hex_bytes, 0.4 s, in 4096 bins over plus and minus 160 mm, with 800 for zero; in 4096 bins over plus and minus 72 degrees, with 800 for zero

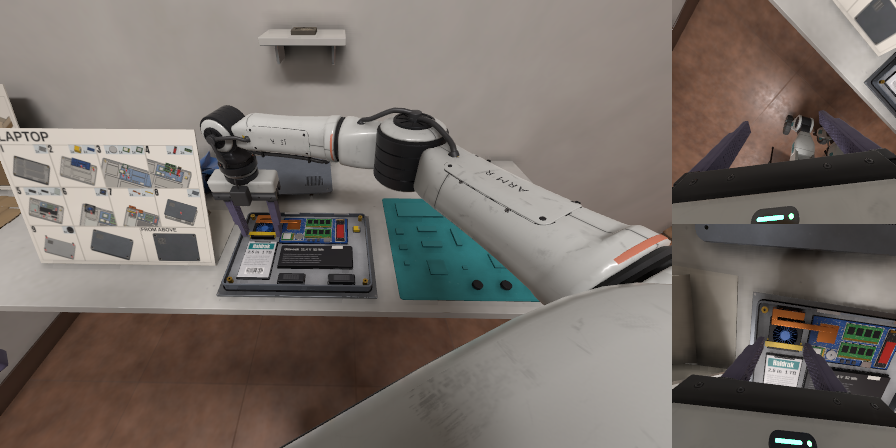R -186 435 385, 0 100 0, 100 0 -2, 73. L -412 276 10, 0 100 0, 66 0 75, 128. Base. Head -24 47. Camera 1274, 0 73 68, 100 0 0

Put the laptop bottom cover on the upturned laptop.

8017FC7618008008006E3800800800800800800000800800800800800
